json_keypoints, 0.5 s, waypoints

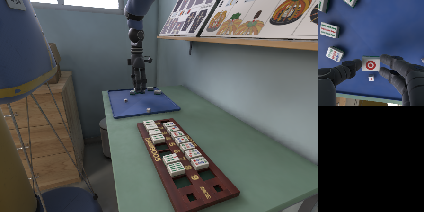R 524 190 878, 0 0 -100, 18 -98 0, 36, tips 0 -30 177, 15 28 178, -15 29 178. Camera 406 -655 1141, 25 88 -40, 96 -26 3
{"arm": {"points": [523.2, 189.7, 997.8, 518.6, 217.6, 877.9, 528.8, 162.4, 877.8], "thumb": [0.0, -30.4, 176.5], "index": [15.2, 27.8, 178.2], "middle": [-15.2, 28.7, 178.1]}}

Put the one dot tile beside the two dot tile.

{"arm": {"points": [547.8, 87.1, 1000.0, 555.9, 106.2, 880.0, 540.1, 68.1, 879.9], "thumb": [0.0, -25.2, 175.1], "index": [15.2, 23.5, 176.9], "middle": [-15.2, 25.6, 177.0]}}
